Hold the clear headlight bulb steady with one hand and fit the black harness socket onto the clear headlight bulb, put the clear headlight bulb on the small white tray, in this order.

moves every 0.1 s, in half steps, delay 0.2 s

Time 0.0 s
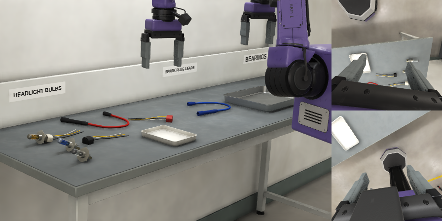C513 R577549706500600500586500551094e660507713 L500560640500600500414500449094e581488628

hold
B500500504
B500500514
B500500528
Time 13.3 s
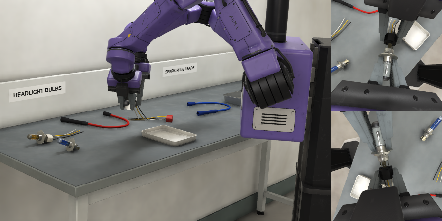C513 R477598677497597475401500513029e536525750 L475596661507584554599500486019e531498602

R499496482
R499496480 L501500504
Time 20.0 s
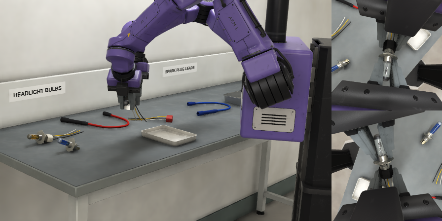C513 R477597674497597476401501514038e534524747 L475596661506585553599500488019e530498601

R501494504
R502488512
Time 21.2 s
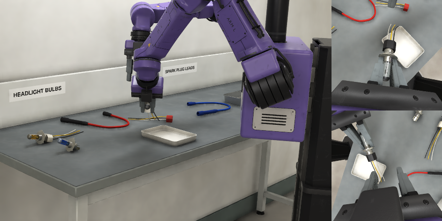C513 R481583704497597475401500514048e551525761 L492603681501580560600500499019e530498603

R506486550 L571580574510486500500
R502492527 L542592543e358650461
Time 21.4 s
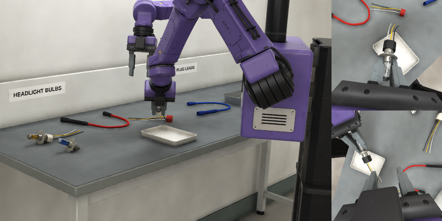C513 R482581712497597475401500514048e556526765 L501607690497578562600500504019e527501604

L517590521e391638471
L505576507e430608485
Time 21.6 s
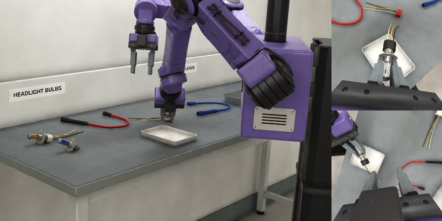C513 R482580716497597475401500514048e559527766 L507614696496577564600500507019e517509602

L504560503e455580491
L502544502e471558493
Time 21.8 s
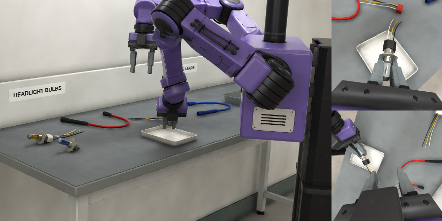C513 R482579716497597476401501514048e560527766 L508621697495576564600499508019e507520600

L500532500
hold
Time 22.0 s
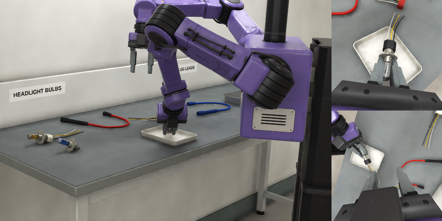C513 R482579717497597476401501514048e560527766 L508626697495576565600500509019e502527599

hold
hold
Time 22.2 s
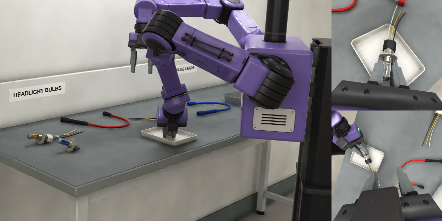C513 R482579717497597476401501514048e560527766 L508628697494576565600500509019e500531599

hold
hold
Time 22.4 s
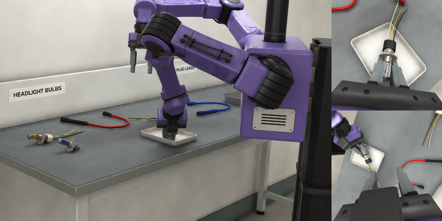C513 R482579717497597476401501514048e559527766 L508629697494576565600500509019e500532599

hold
L500502500500500498525
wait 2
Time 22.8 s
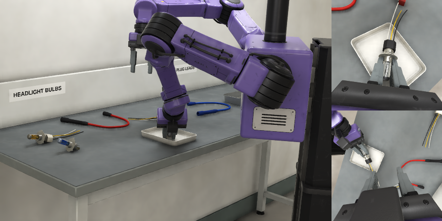C513 R482579717497597476401501514048e559527766 L508629697494576565600500509019e500533599

hold
L500498498
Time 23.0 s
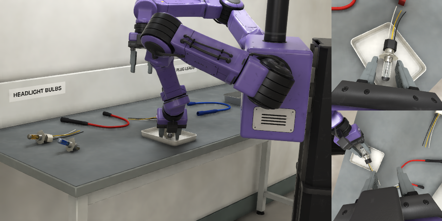C513 R482579717497597476401501514048e559527766 L508629697495576565600499509044e500533598

L501488492
L503474482
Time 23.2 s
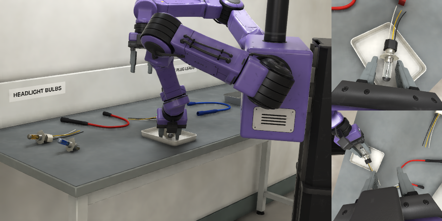C513 R482579717497597476401501514048e559527766 L508629697495576565600499509044e500533598

L504446472
L503420466
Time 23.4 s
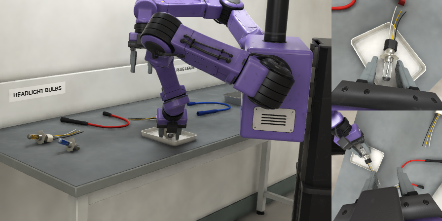C513 R482579717497597476401501514048e559527766 L508628697495576565600499509044e500532598

L503396468
L504388474
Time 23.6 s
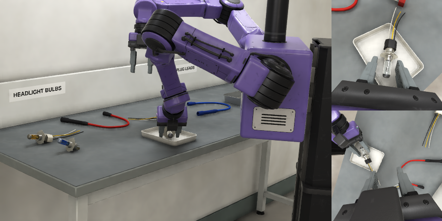C513 R482579717497597476401501514048e559527766 L508625695495576565600499509044e501529596

L503402484
L502428490
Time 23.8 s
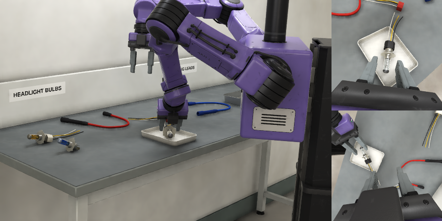C513 R482579717497597476401501514048e559527766 L508618692495576565600499509044e504521594

R500500500 L501458494
hold
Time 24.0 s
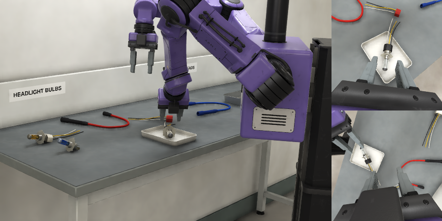C513 R482579716497597476401501514048e559527766 L508609691495576565600499509044e513510594

L498492498
hold
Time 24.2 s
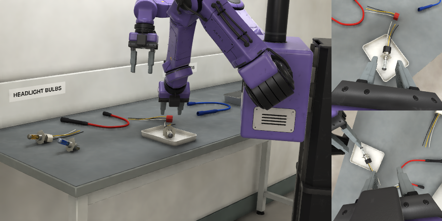C513 R483579717497597476401501514048e559527766 L509605690495576565600499509044e520504596

hold
hold
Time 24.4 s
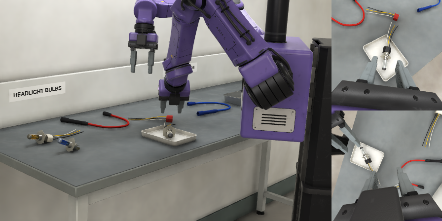C513 R482579717497597476401501514048e559527766 L508604690495576565600499509044e521503596

hold
hold
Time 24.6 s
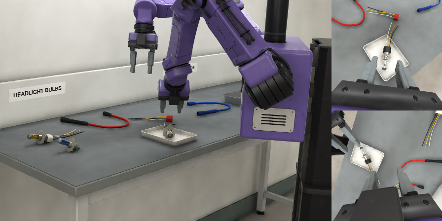C513 R482579716497597476401501514048e559527766 L508604690495576565600499509044e522502596

hold
hold
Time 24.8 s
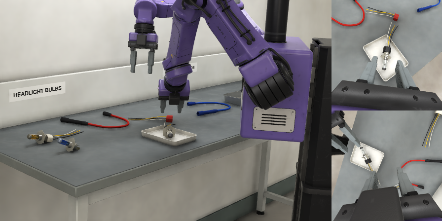C513 R482579717497597476401501514048e559527766 L508604690495576565600499509044e522502597

hold
hold
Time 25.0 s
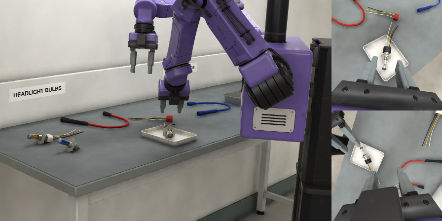C513 R482579716497597476401501514048e559527766 L508604690495576565600499509044e522502597

hold
hold
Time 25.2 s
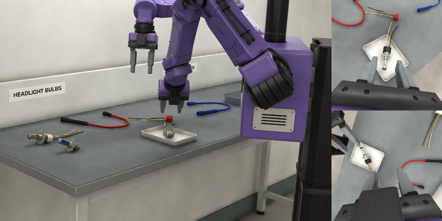C513 R482579716497597476401501514048e559527766 L508604690495576565600499509044e522502597

hold
hold
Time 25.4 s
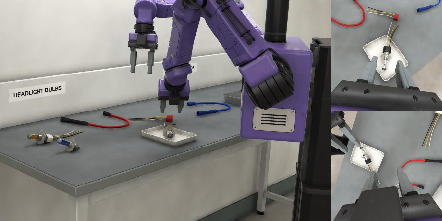C513 R482579717497597476401501514048e559527766 L508604690495576565600499509044e522502597

done
